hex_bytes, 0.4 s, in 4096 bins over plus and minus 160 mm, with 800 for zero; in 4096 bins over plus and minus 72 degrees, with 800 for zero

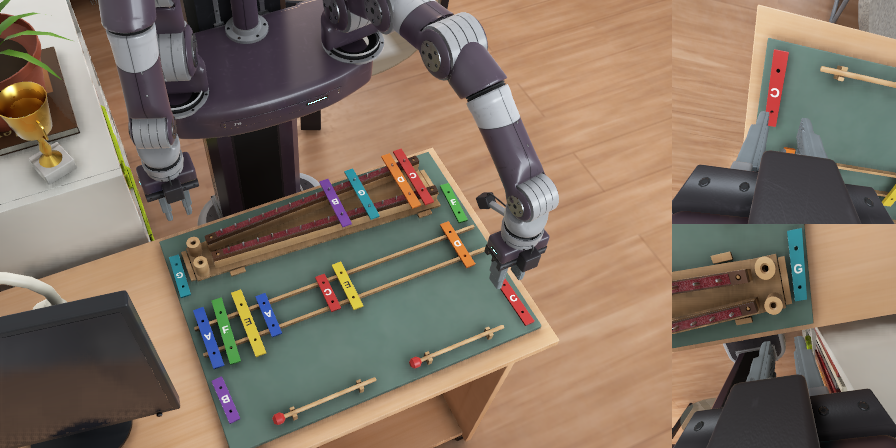R -286 1070 756, 0 100 -1, -92 0 -39, 26. L 329 1106 636, 3 100 -6, -91 0 -41, 36. Base. Camera 1189, 1 83 56, 100 -1 0

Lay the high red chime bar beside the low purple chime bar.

800800800800800800B928D975493B7FE80A8009E9800800800
